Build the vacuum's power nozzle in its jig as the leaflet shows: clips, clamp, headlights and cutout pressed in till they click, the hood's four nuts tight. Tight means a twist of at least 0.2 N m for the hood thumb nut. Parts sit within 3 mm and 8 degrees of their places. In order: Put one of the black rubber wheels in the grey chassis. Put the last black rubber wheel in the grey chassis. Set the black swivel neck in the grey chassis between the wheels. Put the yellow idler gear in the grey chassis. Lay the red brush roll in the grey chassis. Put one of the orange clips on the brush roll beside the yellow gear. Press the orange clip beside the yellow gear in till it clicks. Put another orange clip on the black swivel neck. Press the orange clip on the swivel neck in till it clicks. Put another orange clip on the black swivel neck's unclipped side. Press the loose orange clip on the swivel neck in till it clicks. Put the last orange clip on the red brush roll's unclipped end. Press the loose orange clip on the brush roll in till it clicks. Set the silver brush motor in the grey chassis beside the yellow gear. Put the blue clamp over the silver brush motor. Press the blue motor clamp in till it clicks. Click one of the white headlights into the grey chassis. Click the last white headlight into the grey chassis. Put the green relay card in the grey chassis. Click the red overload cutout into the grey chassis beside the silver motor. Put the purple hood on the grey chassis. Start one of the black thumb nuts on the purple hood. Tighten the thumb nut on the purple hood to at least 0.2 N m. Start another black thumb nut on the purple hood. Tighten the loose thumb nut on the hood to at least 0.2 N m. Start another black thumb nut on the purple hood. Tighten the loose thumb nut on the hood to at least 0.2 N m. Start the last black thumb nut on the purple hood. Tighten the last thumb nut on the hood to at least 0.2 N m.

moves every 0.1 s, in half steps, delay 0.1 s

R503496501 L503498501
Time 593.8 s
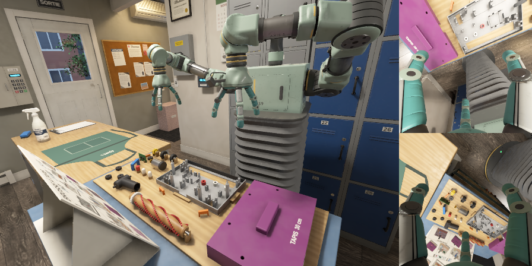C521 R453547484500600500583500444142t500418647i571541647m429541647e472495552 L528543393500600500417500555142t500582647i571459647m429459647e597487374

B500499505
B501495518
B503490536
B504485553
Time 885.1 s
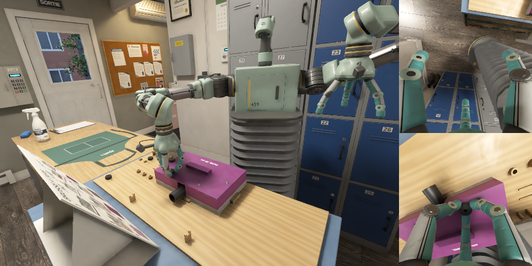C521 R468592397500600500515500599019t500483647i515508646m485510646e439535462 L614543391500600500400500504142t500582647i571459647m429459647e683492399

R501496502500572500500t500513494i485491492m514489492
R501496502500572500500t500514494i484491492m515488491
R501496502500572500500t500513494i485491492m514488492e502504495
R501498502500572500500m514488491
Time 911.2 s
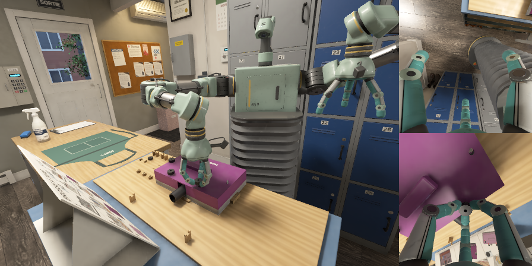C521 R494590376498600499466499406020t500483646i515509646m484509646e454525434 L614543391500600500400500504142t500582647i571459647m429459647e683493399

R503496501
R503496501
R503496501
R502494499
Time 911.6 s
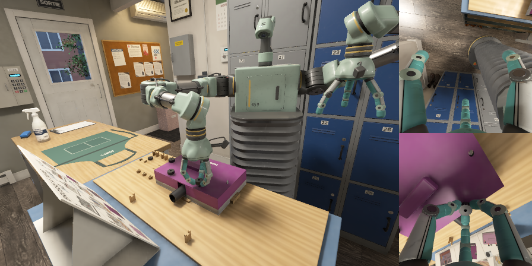C521 R494590376498600499466499406020t500483646i515508646m484509646e454524434 L614543390500600500400500504142t500582647i571459647m429459647e683493399

R502496499
R500500500
hold
R499504503
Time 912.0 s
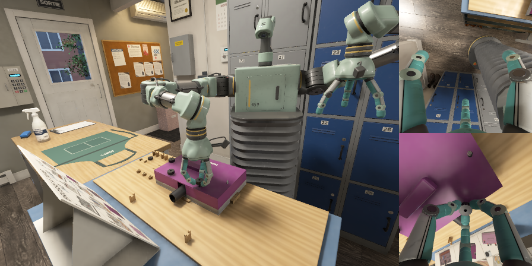C521 R495590376498600499466499406020t500483646i515508646m484509646e455524433 L614543391500600500400500504142t500582647i571459647m429459647e683492399

R499504503
R501504502
R501504502
R501504502
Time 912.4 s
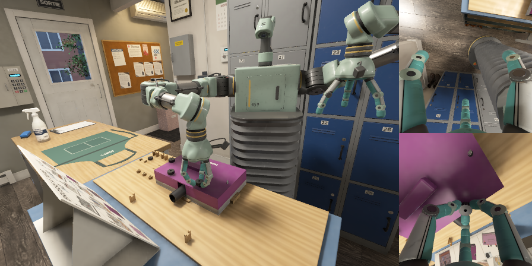C521 R495591376498600499466499406020t500483646i515508646m484509646e455525433 L614543391500600500400500504142t500582647i571459647m429459647e683492399

R501504502
R501504502
hold
R501506502
hold
R499504503
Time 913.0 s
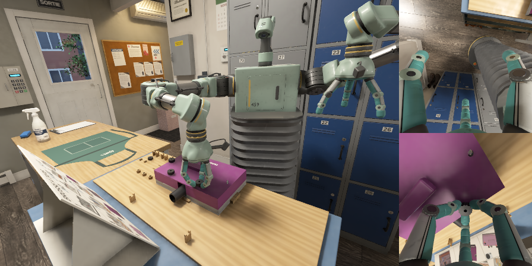C521 R495592376498600499466499406019t500483646i515508646m484509646e455525433 L614543391500600500400500504142t500582647i571459647m429459647e683493399

R499504503502500499500
R499502503
R501498502500500500500
hold
hold
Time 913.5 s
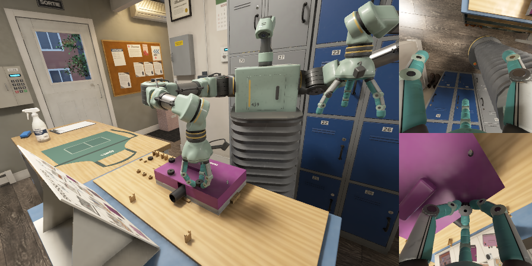C521 R495592376499600500466499406019t500483646i515508646m484509646e455525433 L614543391500600500400500504142t500582647i571459647m429459647e683493399

hold
hold
R501498502500508500500
R501500502500544500500
R501500502497586499500
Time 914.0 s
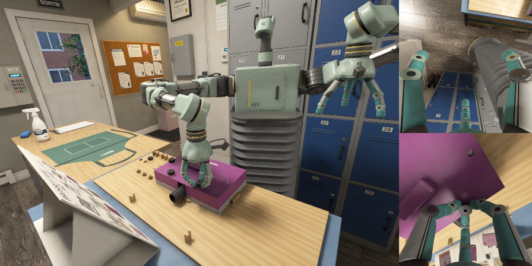C521 R495592376499600499466499406020t500483646i515508646m484509646e455525433 L614543391500600500400500504142t500582647i571459647m429459647e683493399

R501500502497620499500t500513494i484493492m514490492
R501498502497634499500
R501498502497636499500
R499498503497636499500
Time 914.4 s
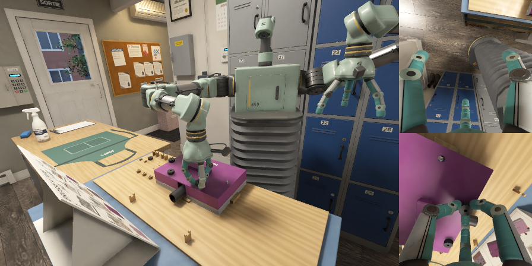C521 R495592376499600499420499440019t500483646i515509646m484509646e454528433 L614543391500600500400500504142t500582647i571459647m429459647e683492399

R499498503497636499500e502534499
R499498503497638499500
R501500502497638499500
R501498502497636499500
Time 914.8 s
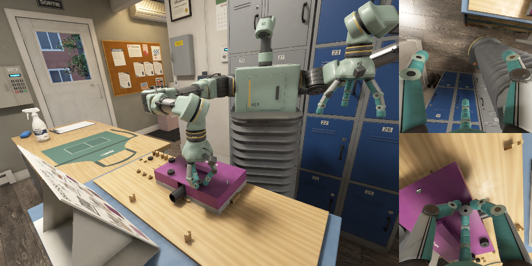C521 R495592376499600499401499515019t500483646i515509646m484509646e454533434 L614543390500600500400500504142t500582647i571459647m429459647e683492399

R501498502497636499500
R501498502499636498500e507536496
R501498502499636498500
R502498504499636498500
